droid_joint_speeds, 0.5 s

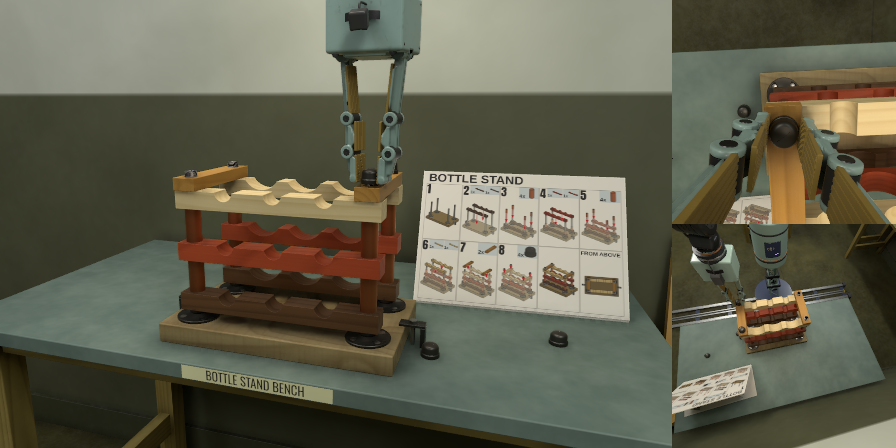R joints 23 34 112 0 34 168, 675 -270 321, 0 0 -100, 18 98 0, 31. Torso joints 238. Base. Camera -90 -447 412, 93 28 -23, 29 -96 0

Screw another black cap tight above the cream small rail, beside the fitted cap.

[0.00, 0.00, -0.01, 0.00, 0.01, 0.00, 0.74, 0.000, 0.000, 0.000, 0.000]
